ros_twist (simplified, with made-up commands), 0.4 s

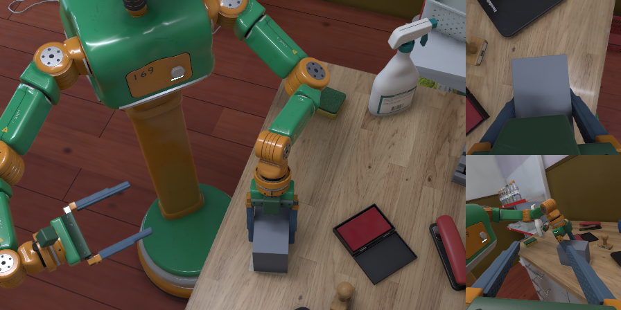R 396 -145 246, -12 99 -10, 93 8 -35, 80. L 466 88 60, 29 -16 -94, -47 -88 0, 69. Camera 930 -128 1191, -51 17 -85, 40 92 -6

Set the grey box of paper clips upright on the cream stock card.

right_twist: {linear: {x: 0.001, y: -0.001, z: -0.001}, angular: {x: 0.00, y: 0.00, z: 0.00}}
right_gripper: {position: 0.080}
left_twist: {linear: {x: 0.002, y: -0.002, z: -0.004}, angular: {x: 0.00, y: 0.00, z: 0.00}}
left_gripper: {position: 0.080}
